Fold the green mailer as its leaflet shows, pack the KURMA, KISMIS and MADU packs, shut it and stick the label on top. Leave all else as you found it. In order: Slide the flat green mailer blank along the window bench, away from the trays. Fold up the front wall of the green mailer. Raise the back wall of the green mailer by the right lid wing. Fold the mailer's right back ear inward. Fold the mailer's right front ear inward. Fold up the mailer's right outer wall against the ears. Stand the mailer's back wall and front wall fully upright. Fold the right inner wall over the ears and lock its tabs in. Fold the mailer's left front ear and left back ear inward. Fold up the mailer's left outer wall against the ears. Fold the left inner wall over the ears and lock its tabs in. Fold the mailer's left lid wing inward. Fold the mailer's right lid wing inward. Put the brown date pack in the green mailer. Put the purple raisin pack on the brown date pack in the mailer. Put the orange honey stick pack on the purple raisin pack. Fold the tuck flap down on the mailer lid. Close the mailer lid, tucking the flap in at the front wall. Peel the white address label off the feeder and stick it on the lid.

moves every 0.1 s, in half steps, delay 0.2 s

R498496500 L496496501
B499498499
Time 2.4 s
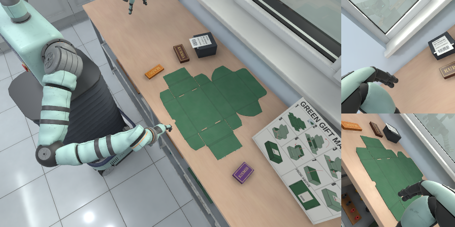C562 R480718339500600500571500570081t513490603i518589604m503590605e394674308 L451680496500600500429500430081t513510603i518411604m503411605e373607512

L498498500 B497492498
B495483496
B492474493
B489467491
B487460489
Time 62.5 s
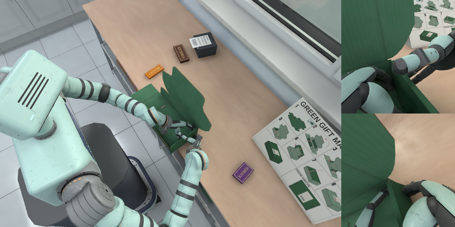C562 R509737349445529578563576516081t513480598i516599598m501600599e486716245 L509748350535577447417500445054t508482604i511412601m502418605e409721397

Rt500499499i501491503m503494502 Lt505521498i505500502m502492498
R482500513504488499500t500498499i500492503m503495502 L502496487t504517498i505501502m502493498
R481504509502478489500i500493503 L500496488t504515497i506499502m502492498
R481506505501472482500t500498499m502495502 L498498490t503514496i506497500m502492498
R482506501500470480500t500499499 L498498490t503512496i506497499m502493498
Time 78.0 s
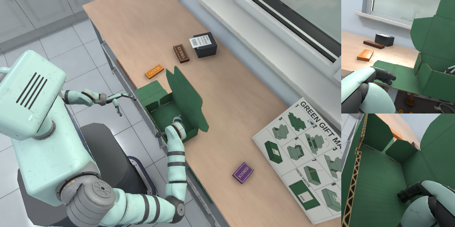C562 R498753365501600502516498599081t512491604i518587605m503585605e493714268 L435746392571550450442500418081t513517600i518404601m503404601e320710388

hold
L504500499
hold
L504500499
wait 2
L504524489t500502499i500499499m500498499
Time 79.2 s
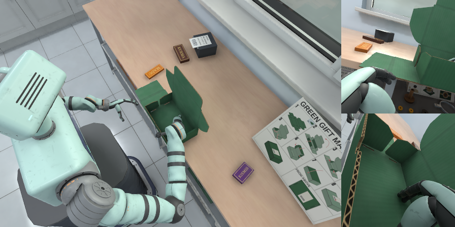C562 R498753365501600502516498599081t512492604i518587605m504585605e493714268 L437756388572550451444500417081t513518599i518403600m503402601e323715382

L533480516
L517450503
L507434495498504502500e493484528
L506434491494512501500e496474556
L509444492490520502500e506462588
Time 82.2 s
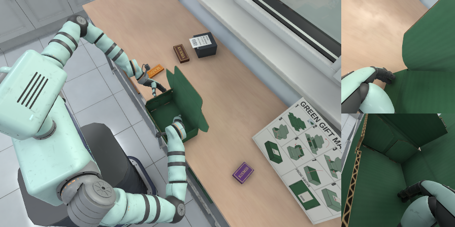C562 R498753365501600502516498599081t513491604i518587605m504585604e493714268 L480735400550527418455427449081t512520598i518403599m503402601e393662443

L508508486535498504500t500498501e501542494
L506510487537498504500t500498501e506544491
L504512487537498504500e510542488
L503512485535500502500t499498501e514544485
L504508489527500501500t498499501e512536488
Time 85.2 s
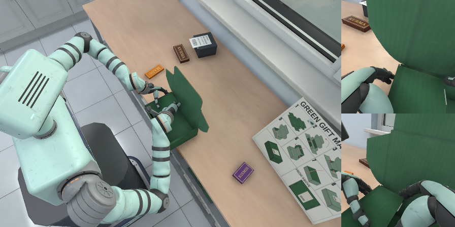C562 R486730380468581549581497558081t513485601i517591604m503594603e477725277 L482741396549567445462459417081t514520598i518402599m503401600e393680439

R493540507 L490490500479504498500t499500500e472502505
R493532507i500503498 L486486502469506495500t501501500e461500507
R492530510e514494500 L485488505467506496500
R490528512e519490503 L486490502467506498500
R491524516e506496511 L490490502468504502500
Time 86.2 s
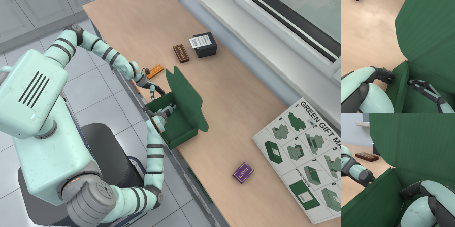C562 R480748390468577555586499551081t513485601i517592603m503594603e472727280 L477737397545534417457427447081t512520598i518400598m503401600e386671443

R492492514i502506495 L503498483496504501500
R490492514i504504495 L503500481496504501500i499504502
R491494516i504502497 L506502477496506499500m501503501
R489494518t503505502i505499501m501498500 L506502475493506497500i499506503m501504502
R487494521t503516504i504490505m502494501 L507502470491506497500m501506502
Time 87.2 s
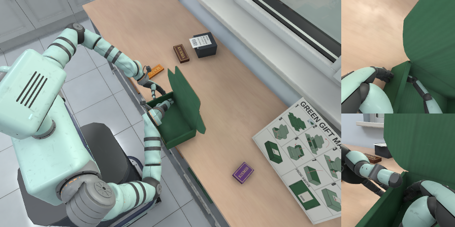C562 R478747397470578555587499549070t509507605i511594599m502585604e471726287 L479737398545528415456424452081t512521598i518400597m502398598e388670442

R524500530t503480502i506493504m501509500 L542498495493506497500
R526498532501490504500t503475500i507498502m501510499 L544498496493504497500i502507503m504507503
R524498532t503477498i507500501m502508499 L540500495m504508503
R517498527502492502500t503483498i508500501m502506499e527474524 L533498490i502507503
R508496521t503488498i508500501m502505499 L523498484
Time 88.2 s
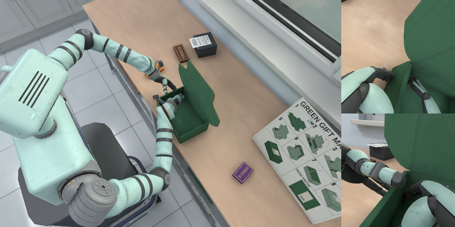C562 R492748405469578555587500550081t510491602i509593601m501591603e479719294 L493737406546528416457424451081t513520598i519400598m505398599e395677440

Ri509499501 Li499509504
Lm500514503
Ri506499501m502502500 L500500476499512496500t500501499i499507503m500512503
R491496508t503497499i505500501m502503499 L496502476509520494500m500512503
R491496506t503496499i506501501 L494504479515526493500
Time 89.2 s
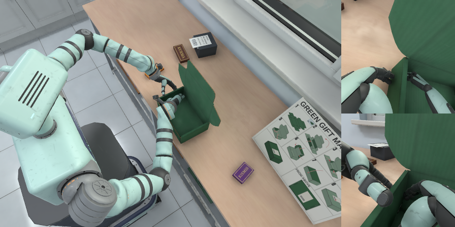C562 R491748405468577555586500551081t510485601i509595600m500594602e480719294 L491739406533542415445436447081t513521597i518400598m504404600e396677440

R496502503i510500501m502501499 L493510483517522493500m500501501
R496502503t501499500i511501500m502500500 L497514484513514492500m500499500
R496502503t500508504i506496502m502497501 L501518486508510490500i502510504m500498500
R498500500t500518506i504489504m501493502 L502520487506508491500m500497499
R501498496t500526506i503484506m501490502 L500518488509504492500m500495498
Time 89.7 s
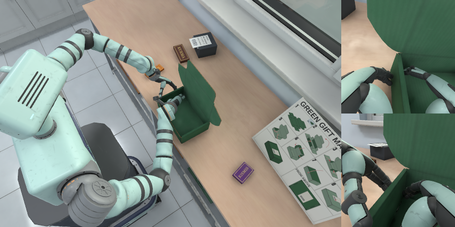C562 R492749404468577555586499551081t514482599i513596599m502596602e480719293 L489742405523557421432451446081t513521597i516399597m503406601e396676440

R503498491t501520503i503485505m500493501 L498516490511498494500i504508503m500495498e504506497
R501498494t501509501i503491503m500498500 L496514491511496492500i504507503e500508498
Rt500480495i503507498m500508498 L497514492513494492500i503505503e491520497
R498496498i503512497m500509498 L497512494513496492500t488497502i503503502m500499500e489526496
Rt500481495i504513496 Lt484497502e493522495
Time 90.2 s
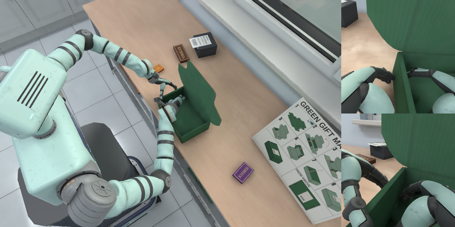C562 R492749403467577555586499552068t513506605i515586603m503587604e481719292 L489744406529561426429462440081t524523595i517404599m503400599e395677440

Ri504508496 Lt482497502i502500500
L501512496t480497502i501499500
Ri503502499 L499504496500498502500t478497502i501498499
Ri503501500 L497490494495494509500t476496502i501497499
Ri502499501 L497480492490492514500t475496500i501497498
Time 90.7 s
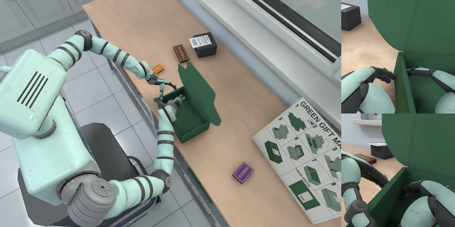C562 R492749403467577554585500552081t513483600i518599599m503596602e481719292 L489745406531563429430465438081t526522596i519405600m503399599e394678440

L495472493488492514500t479496499i500497499
Ri500498501 L495472493490494512500i500498499
Ri500498501 L495484495t503501500
Ri499497501 Lt513503501
Lt514503501
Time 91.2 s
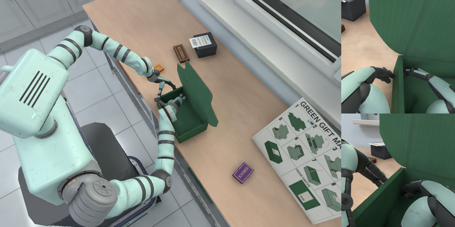C562 R492749403467577554585500553081t513483600i520599599m503596602e481719292 L488739405528559425440450438081t497518597i519400598m503399599e396672441

Ri499498501 Lt510502500i499500500
Ri499499500
L499496496
R501498494 L497496494
hold
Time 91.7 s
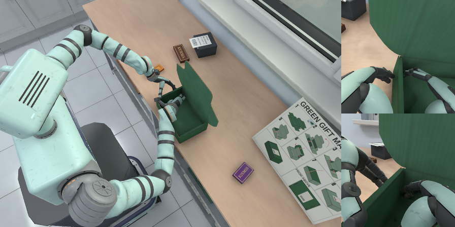C562 R492749403467577554585500553081t513483600i518596601m503596602e481719292 L488739405528559425440450438081t512521597i518400598m503399599e396672441

hold
hold
R507490482492490491500t500505503i500498502m500496503 L494484525498506488500t500495503i500507504m500506504
R515484469487478482500 L491472552493512475500t500489506i500512507m500511506
R516484467484474480500t500506503i500496503m500495503 L491468563495512470500t500489506i500513507m500512506
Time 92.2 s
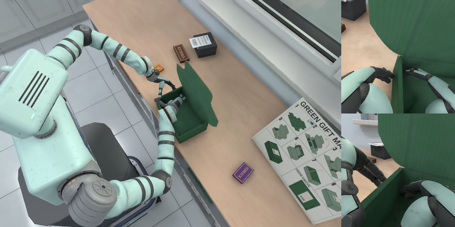C562 R492749402467577554585500553081t513483600i518595600m503596602e481719291 L488739404528560425440450438081t513521597i518400598m503399599e395672441

R518486466482476481500m500499500 L493468562495512470500t500492504i500513504m500512503
R518484466484476480500t500511503i500493502m500496500 L493468562495512470500t500493502i500513502m500511501
R518486466484476480500t500501500i500497501m500498500 L497468562495512470500t500490501i500510500m500512500
R517494469482476481500m500499501 L514470558496510476500t500490501i500504500m500505500
R515498473482476481500i500501500 L534472555497506484500t500494500i500504500m500505500
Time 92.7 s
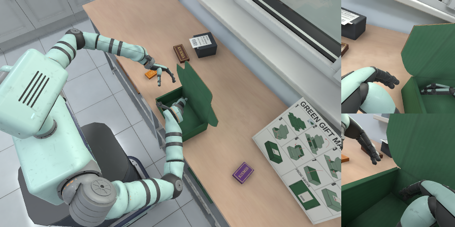C562 R498746393472589535571494570081t513490604i518590604m503591604e492712286 L486731421533548419422465448080t513509604i518418605m503415605e383679441

R514504477484476480500 L555478547499502492500t500495500m500504500
R513508479484476480500t500499500 L572480542t500496500i500503500m500502500
R511510482484476480500 L580478539t500482500i500512500m500506500
R509512484484476480500 L575480533t500495500i500503500m500502500e614498457
R509512484484476480500 L552492507t500501500i500498500m500501500e580504461
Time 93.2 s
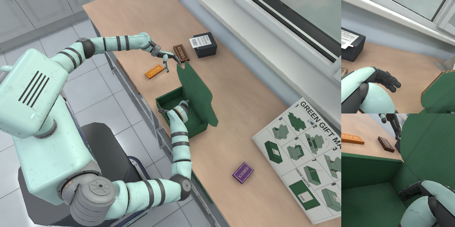C562 R502747386485598515551494586081t513489603i518589604m503590605e499705284 L497724437534541415416474453061t513498604i518425605m503424605e395687436

R509512484484478480500 L531504478t500507500m500498500
R502510489490486488500 L518504466
R499510494 L512504463
R498512498 L508502464
R498512498 L502498463
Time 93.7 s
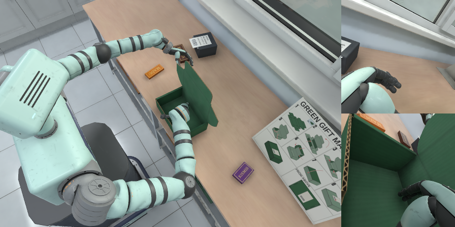C562 R506752382500600501532499595081t513489603i518589604m503590605e502700286 L511723438535541416416474453057t513495605i518426605m503425605e411688429

L484496468
R500508498 L469498475
Rm501499501 L465498476
L466498471
Rm501500501 L471498464
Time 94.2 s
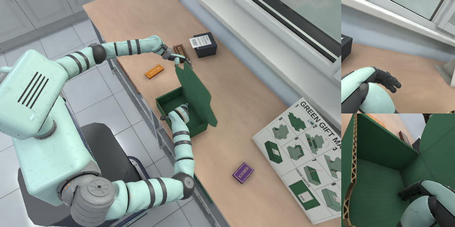C562 R505753382501600502532498595081t513489603i518589604m503590605e501701285 L509724429535542416416474452058t513496605i518426605m503425605e404690432

Rt500501500 L478496457t500504499
L488496453t501506499
Rm501501501 L498496454t502507499
Rt500502501 L508496454t502508500
Rm501501501 L513496457t502508500e514494500
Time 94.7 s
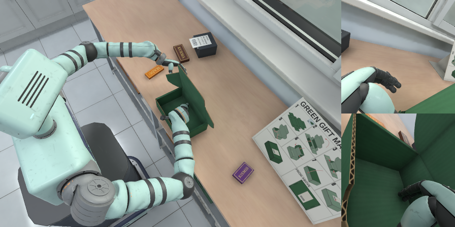C562 R506753382502600502532498595081t513489603i518589604m503589605e501701285 L502724420535542416416474452054t511492604i518426605m503425605e394690435

Rm501501501 L509498472t502506500e512496500
Re503494508 Lt502503500e508500499
L502498498
Lt502500500
Rm501501501 L502496498t501497500i500502500m500503500
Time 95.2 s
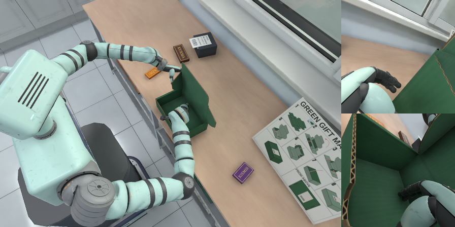C562 R506753382501600502532498595081t513489603i518589604m503589605e502701285 L504724412535541416416474453062t512500604i518426605m503425605e396689435

L503494493t500493500i500504500m500505500
L505494491t500493501i500504500m500505500
L506492491t500493501i500504500m500505500
L508492488t501493500i500504500m500505500
L508492488t501495500i500505500m500505500
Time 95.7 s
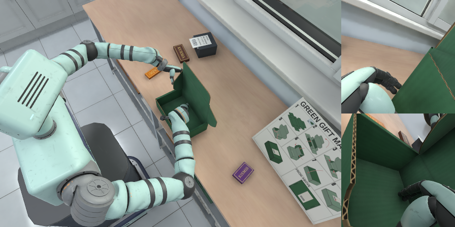C562 R506753382502600502532498595081t513490603i518589604m503590605e502701285 L504723411535541416416474453055t512497604i518429605m503429605e396689435

L506492491t501496500i500505500m500505500
L506494491t501495500i500505500m500505500
L508494488i500505500m500505500
L508496488t502501500i500505500m500499500
L508496488i500506500m500499500
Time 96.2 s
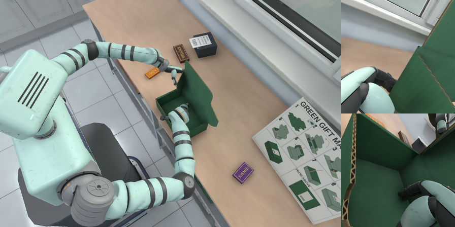C562 R506753382502600502532498595081t513490603i518589604m503589605e502701285 L506722408535541416416474453042t511490604i518435606m504436605e398688435

L510496490i500506500
L511498492i500506500
L511500494i500506500
L511498494t501498500i500502500
L511498492t502491500i500504499m500502500
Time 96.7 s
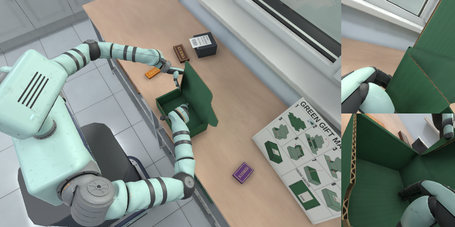C562 R506753382502600502532498595081t513490603i518589604m503589605e502701285 L509722406535541416416474453039t511491604i518444606m503436605e401688434

L511498494
Lt501491500i500504499m500504500
Lt501492499i500504499m500504499
Rm501501501 L502498500t501492499i500505499m500504499
Rt500501500 Lt500491498i500506498m500504499
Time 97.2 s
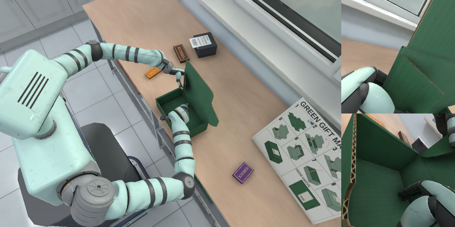C562 R506753382502600502532498595081t513490603i518589604m503590605e502701285 L511722405535541416416474453029t513485604i518449605m504438605e403688433

Lt500493499i500506499m500503500
Lt500496499
Lt500497500m500502500
Lt500496500i500505499m500502500
Lt500495500m500502500
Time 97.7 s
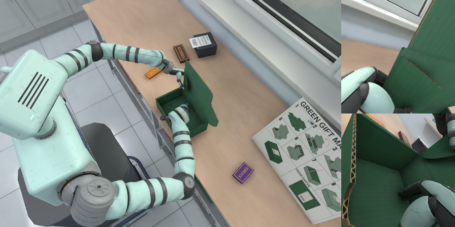C562 R506753382502600502532497595081t513490603i518589604m504590605e502701285 L512722405535541416416474452019t513480604i518452605m504444604e403688433

Rt500501500m501501500 Lm500502500
Lt500494499i499506499m500502500
Rt500502500 Lt500494499m500503500
Li499506498
Rt500503500 Lt500494499i500506498m500502500
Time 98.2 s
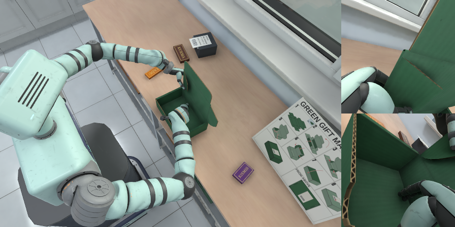C562 R506753382502600502532497595081t513490603i518589604m504590605e502701285 L511722405535541416416474452015t513478604i518454605m504446604e403688433

Li500506498m500502500
Rt500501501m500501500
Rt500504502i500496502m500498501 Lt500495499i499506498
Rt500510502i500492502m500495501 Lm500501500
Rt500514503i500489503m500493502 Lt500495499m500501500
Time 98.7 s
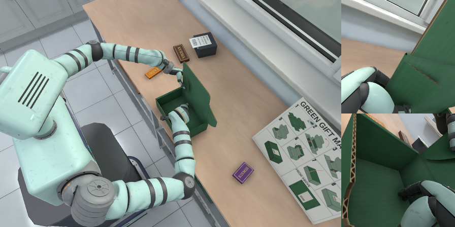C562 R506753382501600502532498595081t513491603i518589604m504590605e502701285 L512722405535541416416474452009t513475604i518457605m504450605e403688433

Rt500511503i500495501m500495501 Li500506498
Rt500506502i500501500m500497501 Lt500494499m500501500
Rt500502501i500504499 Lm500501500
Rt501500500i500505499m500499501 Li500507498
Rt500499500i500505499
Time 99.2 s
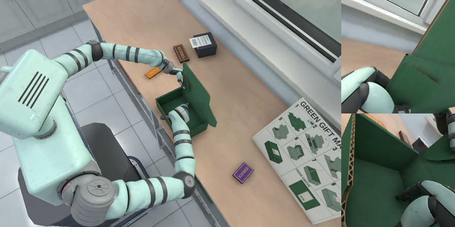C562 R506753382501600501532498595076t513495605i518580607m503589605e502700286 L511722405535541416416474452008t513475604i518457605m504451604e403688433

Rt500497499i500505498m500499500 Lt500496499i499505498
L498498498t500498500i499501499
Rt500497499m501500500 L496498501t500501500i500499500m500499500
Ri500504499 L496498503t500501500i500498500m500498500
L496498503t500502500i500498500m500497500
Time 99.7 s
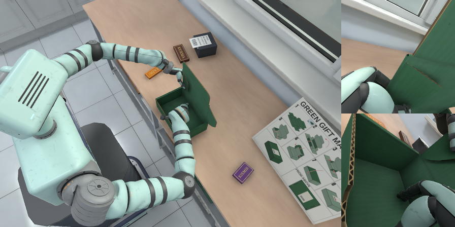C562 R506753382501600501532498595080t512494604i517584606m503589605e502700286 L511722405535541416416474452008t513475605i518457605m504452605e403688433

L495498505t500502499i500498499m500497500
Rt500497499m500500501 L495496505t500504499i500494499m500494500
L492496512t501510499i500481498m500489500
L487498519t501516499i500475498m500485501
L486498523t501521499i499476500m500482501
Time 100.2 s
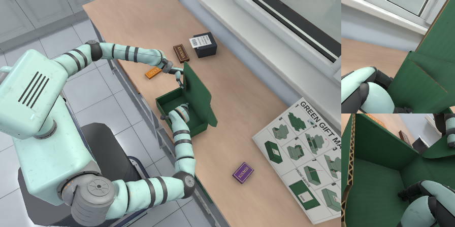C562 R506753382501600501532499595081t513494604i518588605m503589604e502700286 L510722406535541416416474453018t512481604i518452605m504447605e402688434

L486498523t501524498i499482501m500482501
L485498521t501520497i500491501m500488500
L485498521t500505500i500497500
L483498521t500495501
L485496519t499490502
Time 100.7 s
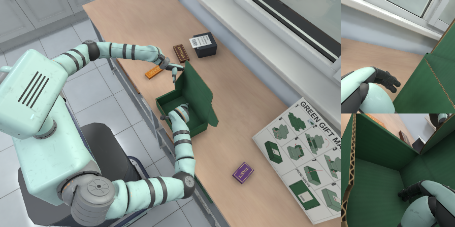C562 R506753382501600502532498595081t512492604i518588605m503589605e502700286 L506722412535541416416474453074t513509603i518421605m504423606e398689435

L492498512t500491501
hold
hold
hold
R495476495 L475496521
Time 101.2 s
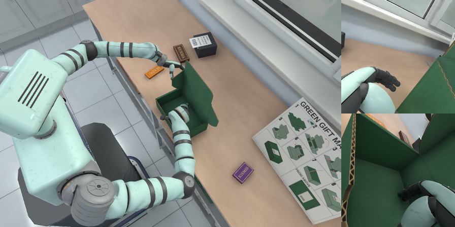C562 R506753382501600502532498595081t512492604i518588605m503589605e502700286 L504722417535541416416474453066t513500604i518421605m504422606e396689435

R493442493t500497499i500501499m500501500 L448494540
R489420496t500497499i500502499m500502499 L428490529e438488517
R489424494t500496499i500503499 L425488511e436486516
R493452493m500502499 L451490501e463494507
Ri500504498 Le492500499
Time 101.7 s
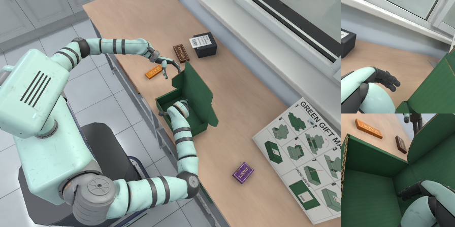C562 R504741381501600501532499595081t512489603i517587605m503590605e505696285 L492721423535542416416474452066t513500604i518421605m504421606e386688438

hold
hold
L500498498
hold
R498496498 L496496499
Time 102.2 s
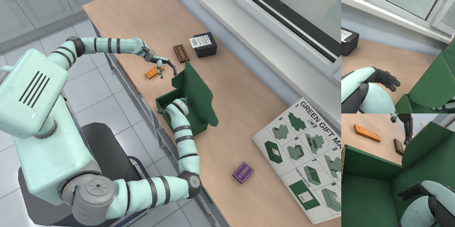C562 R504737381500600500532500595081t512487602i517588605m503592604e507694285 L488720423535541416416474452066t513500604i518421605m504421606e380686439

R498496498
hold
hold
R499478474506510511500t501505502i500497501m500498502 L484496477512510498500t500502500i500498500m500498499
R499456449512518522500t500510502i500491500m500492501 L466494455526518497500t500507500i500493500m500493500
R498450441515520526500t500513502i500489500m500488501 L460492448530520499500t500510499i500492500m500489500
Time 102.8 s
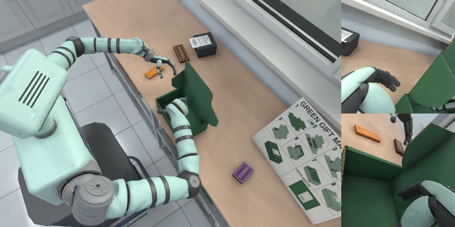C562 R504737381500600500532499595081t512487602i517588605m503592604e507694285 L488720423535541416416474453066t513500604i518421605m504421606e380686439

R500452441515520528500t500508501i500491499m500488500 L462490448528520499500i500493499
R504456444515520528500t500505500i500497500m500495500 L463492450528520497500i500496499
R511462445513520526500t500504500i500499500m500495500 L465494451530520497500
R519472448513518526500t500504500m500496500 L469496451528520499500
R529482448515518526500t500504500i500496500m500498500 L477496449528520499500
